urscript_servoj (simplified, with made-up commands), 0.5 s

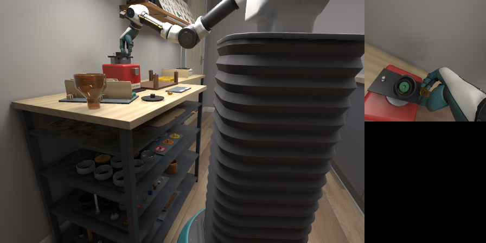R joints 46 27 68 9 -82 20, 601 -497 1047, -1 3 -100, 84 -54 -2, 17, tips 15 31 124, 24 63 125, 5 63 124, -10 41 63, -21 40 57. Torso joints 417. Base. Camera 256 624 1025, 2 -95 -32, -100 -3 2
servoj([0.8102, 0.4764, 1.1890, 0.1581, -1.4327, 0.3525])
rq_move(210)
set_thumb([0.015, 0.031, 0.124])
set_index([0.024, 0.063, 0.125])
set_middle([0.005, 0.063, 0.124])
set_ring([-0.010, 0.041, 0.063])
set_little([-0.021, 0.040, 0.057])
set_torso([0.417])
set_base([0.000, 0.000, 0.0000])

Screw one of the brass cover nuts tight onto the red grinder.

servoj([0.8572, 0.4023, 1.1053, -0.0827, -1.4785, 0.6293])
rq_move(250)
set_thumb([0.018, 0.060, 0.112])
set_index([0.022, 0.048, 0.120])
set_middle([0.006, 0.051, 0.119])
set_ring([-0.010, 0.041, 0.057])
set_little([-0.021, 0.041, 0.053])
set_base([0.000, 0.000, -0.0005])
